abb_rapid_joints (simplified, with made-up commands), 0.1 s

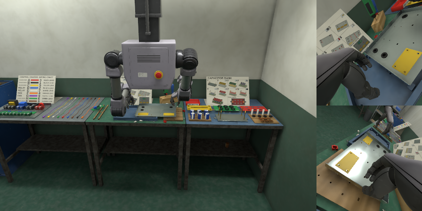R joints 27 -1 73 34 -98 -84, 526 -167 876, 0 -4 -100, 0 100 -4, 20, tips 15 29 124, 22 64 125, 5 64 125, -12 65 122, -32 65 109. L joints -1 2 107 15 -71 -19, 467 241 881, 0 -2 -100, -94 33 -1, 59, tips 15 -10 125, 24 -83 126, 5 -84 125, -14 -84 122, -35 -81 110. Torso joints 552. Base. Camera -1153 -120 1599, 91 6 -40, 6 -100 -1
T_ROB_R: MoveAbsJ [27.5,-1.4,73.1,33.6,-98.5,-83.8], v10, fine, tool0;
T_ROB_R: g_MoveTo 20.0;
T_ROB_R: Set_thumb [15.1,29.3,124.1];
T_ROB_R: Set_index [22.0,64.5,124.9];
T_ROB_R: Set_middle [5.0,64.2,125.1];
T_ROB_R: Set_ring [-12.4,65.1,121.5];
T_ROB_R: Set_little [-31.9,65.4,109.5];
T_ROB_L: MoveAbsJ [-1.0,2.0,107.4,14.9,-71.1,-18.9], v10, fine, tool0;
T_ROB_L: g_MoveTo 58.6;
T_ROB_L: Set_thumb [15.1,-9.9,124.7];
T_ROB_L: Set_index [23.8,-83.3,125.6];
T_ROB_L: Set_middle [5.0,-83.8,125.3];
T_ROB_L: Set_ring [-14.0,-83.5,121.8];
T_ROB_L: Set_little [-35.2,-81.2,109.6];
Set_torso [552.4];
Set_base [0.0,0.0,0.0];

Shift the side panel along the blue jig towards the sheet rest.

T_ROB_R: MoveAbsJ [27.4,-1.5,73.3,33.6,-98.4,-83.8], v10, fine, tool0;
T_ROB_R: g_MoveTo 20.2;
T_ROB_R: Set_thumb [15.1,29.1,124.2];
T_ROB_R: Set_index [21.9,64.5,124.8];
T_ROB_R: Set_middle [5.0,63.9,125.1];
T_ROB_R: Set_ring [-12.3,65.1,121.5];
T_ROB_R: Set_little [-31.3,64.6,109.4];
T_ROB_L: MoveAbsJ [1.7,3.7,105.5,21.6,-74.0,-27.0], v300, fine, tool0;
T_ROB_L: g_MoveTo 40.8;
T_ROB_L: Set_thumb [15.1,-18.9,124.7];
T_ROB_L: Set_index [22.8,-72.3,125.6];
T_ROB_L: Set_middle [5.0,-72.8,125.3];
T_ROB_L: Set_ring [-13.1,-73.5,121.8];
T_ROB_L: Set_little [-33.2,-72.1,109.6];
